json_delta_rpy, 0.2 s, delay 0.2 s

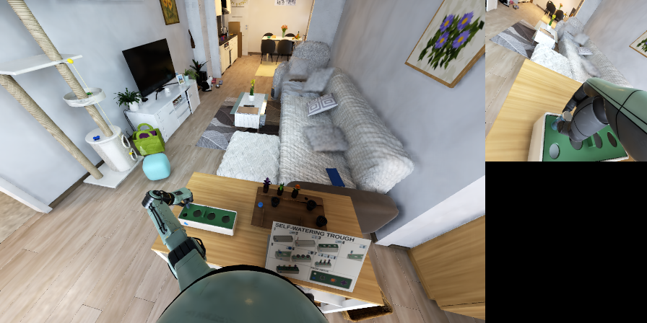R 658 338 135, 4 -4 -100, 80 -60 6, 6, tips 20 40 148, 21 76 149, 9 54 76, -14 52 67. Base. Camera 138 -1 995, 71 0 -70, 0 -100 0

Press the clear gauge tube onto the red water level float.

{"arm": {"position": {"x": 0.1, "y": -0.2, "z": -1.5}, "grip": 0.00}}
